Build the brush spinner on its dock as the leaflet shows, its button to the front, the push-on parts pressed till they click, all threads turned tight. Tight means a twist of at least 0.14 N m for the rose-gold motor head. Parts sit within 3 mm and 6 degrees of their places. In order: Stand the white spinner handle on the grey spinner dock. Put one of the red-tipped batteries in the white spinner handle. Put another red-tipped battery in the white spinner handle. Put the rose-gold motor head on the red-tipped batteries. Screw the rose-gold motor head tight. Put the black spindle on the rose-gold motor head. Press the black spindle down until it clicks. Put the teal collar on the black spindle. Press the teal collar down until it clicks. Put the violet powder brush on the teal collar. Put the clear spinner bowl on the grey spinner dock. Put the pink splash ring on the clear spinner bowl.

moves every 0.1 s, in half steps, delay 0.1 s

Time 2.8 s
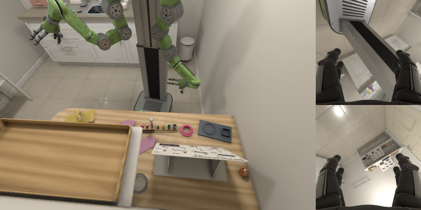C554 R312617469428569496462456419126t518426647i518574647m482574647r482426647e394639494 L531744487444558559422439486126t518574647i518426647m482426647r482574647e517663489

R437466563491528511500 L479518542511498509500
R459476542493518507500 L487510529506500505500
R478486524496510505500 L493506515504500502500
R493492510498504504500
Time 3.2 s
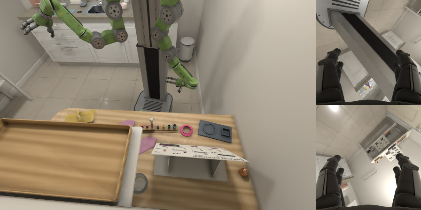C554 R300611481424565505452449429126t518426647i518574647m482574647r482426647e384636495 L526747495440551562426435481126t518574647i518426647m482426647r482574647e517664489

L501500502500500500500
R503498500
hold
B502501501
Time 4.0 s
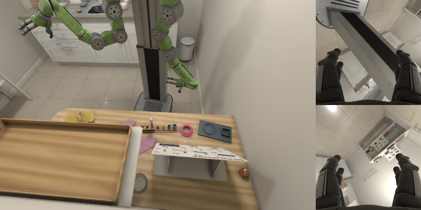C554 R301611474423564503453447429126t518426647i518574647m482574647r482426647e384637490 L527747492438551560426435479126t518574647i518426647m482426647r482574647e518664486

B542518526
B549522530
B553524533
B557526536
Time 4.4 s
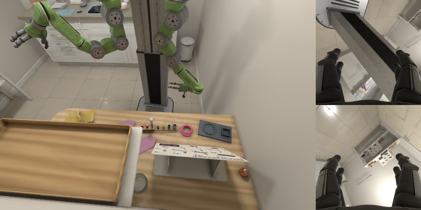C554 R309611439423564497459448425126t518426647i518574647m482574647r482426647e390637465 L533747476434551555428436473126t518574647i518426647m482426647r482574647e523665471

B559527537
B561528538
B561528538
B559527537
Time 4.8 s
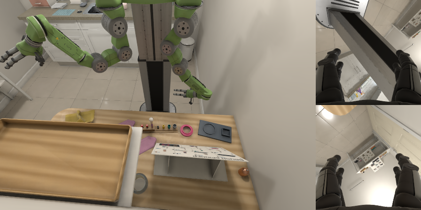C554 R325611394424564489467448421126t518426647i518574647m482574647r482426647e402637429 L543747455428550548432436465126t518574647i518426647m482426647r482574647e534664449

B556526535
B552523533
B546521530
L501500504 B540518525
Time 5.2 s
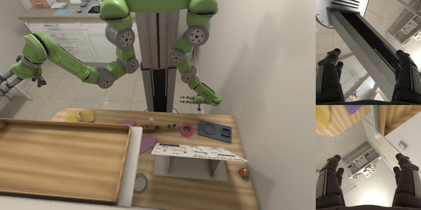C554 R344611354425564481476448418126t518426647i518574647m482574647r482426647e417637397 L555747437424550540436436459126t518574647i518426647m482426647r482574647e546664430

B533515520
B525510515
B515506510
B507503505
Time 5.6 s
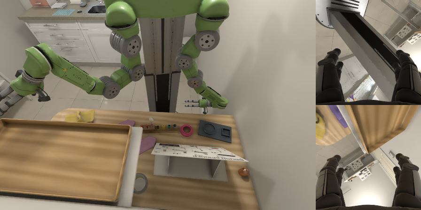C554 R356611333426564477480448417126t518426647i518574647m482574647r482426647e428637378 L562747428421550536438435455126t518574647i518426647m482426647r482574647e554664419

hold
hold
hold
hold
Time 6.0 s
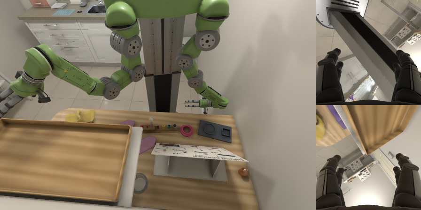C554 R356611333427564477480447417126t518426647i518574647m482574647r482426647e429637375 L562747428421550536438435455126t518574647i518426647m482426647r482574647e555664418

hold
hold
hold
hold
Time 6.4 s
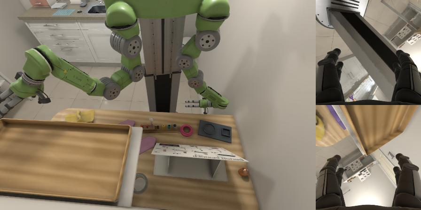C554 R356611332427564477481448417126t518426647i518574647m482574647r482426647e429637375 L562747427421550536438436455126t518574647i518426647m482426647r482574647e555665418

hold
R505508514500504500500t500505500i500495500m500495500r500505500
R510520527500508503500t500511500i500490500m500490500r500510500
R518538549501514504500t500511500i500489500m500489500r500511500
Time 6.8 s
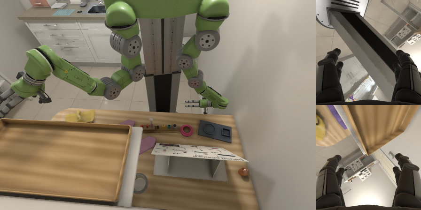C554 R357612333426564478479448417125t518429647i518570647m482570647r482430647e430637376 L562747428421550536438436455126t518574647i518426647m482426647r482574647e556665418

R526556567502520506500t500509500i500489500m500489500r500511500
R533576580505526506500t500507500i500489500m500489500r500511500
R538590583507528507500t500505500i500489500m500489500r500511500
R540604575512526506500t500505500i500489500m500489500r500511500
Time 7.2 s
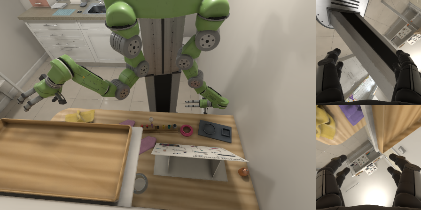C554 R362625348421560490470448420098t518442647i518556647m482556647r482444647e439649384 L562747428421550536438436455126t518574647i518426647m482426647r482574647e555665418

R541614559517522507500t500506500i500489500m500489500r500511500
R543622536521516509500t500507500i500489500m500489500r500511500
R545626514522510514500t500508500i500489500m500489500r500511500
R547626490523502518500t500509500i500489500m500489500r500511500e551532581
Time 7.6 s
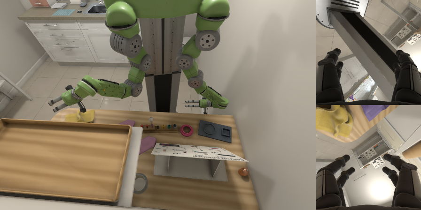C554 R371649358417555508462455419077t518449647i518543647m482543647r482457647e454663400 L562747428421550536438435455126t518574647i518426647m482426647r482574647e555665418

R552622472523494518500t500509500i500495500m500495500r500505500
R556616455520486518500t500509500i500495500m500495500r500505500
R557608439517482517500t500510500
R559598425515484511500t500505499i500490498m500490498r500510498
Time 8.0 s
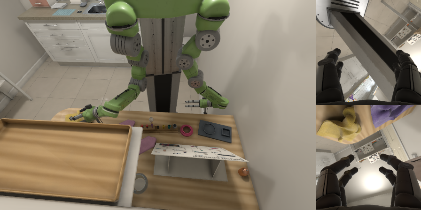C554 R382674352409541511473464411058t518461647i518535647m482535647r482465647e461668414 L562747428421550536438435455126t518574647i518426647m482426647r482574647e555665418

R559590415515486507500t500519495i500470491m500470491r500530491
R562578408513492498500t500503499i500497499m500497499r500503499
R564570401513496491500t500498501i500509502m500509502r500491502
R568556396514500482500
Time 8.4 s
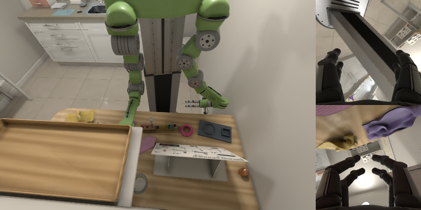C554 R395692333407537508482473406031t518472645i518520644m482520644r482480644e458672408 L562747428421550536438435455126t518574647i518426647m482426647r482574647e555665418

R573546396514502475500t500497501
R582536399514504468500
R588528404513502466500
R592520412511500465500
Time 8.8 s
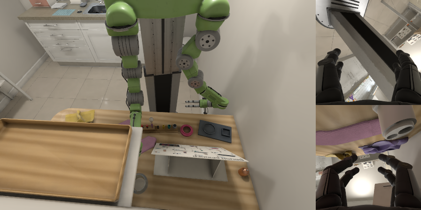C554 R411702312414550514476487404049t518467647i518532647m482532647r482468647e459669384 L562747427421550536438435455126t518574647i518426647m482426647r482574647e555665418

R588516427511498467500
R570512447507498475500
R547510466504496482500
R521510485
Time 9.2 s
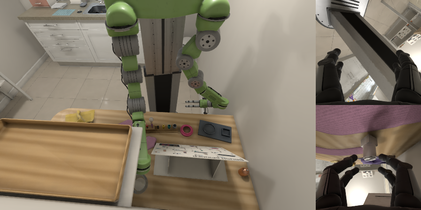C554 R428706298425563518476498403049t518467647i518532647m482532647r482468647e464662365 L562747427421550536438435455126t518574647i518426647m482426647r482574647e555665418

R504508495501498494500
hold
hold
hold
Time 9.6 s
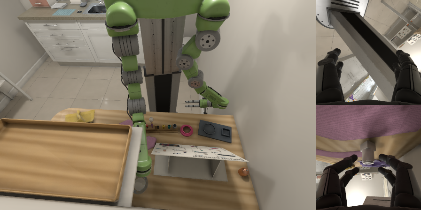C554 R430708297427566517477500403049t518467647i518532647m482532647r482468647e465660362 L562747428421550536438435455126t518574647i518426647m482426647r482574647e555665418

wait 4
R498498504
hold
hold
hold
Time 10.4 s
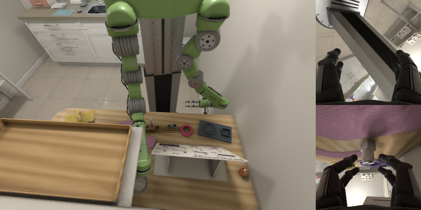C554 R430708297427566517477500403049t518467647i518532647m482532647r482468647e464661362 L562747428421550536438435455126t518574647i518426647m482426647r482574647e555665418

R495502504
R489508505
R480516507
R474524509
R470526509499502498500
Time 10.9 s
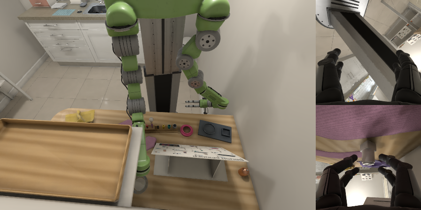C554 R428709298427566517477500403049t518467647i518532647m482532647r482468647e464661363 L562747428421550536438435455126t518574647i518426647m482426647r482574647e555665418

R471526508
R477518506500500500500
R486512505
hold
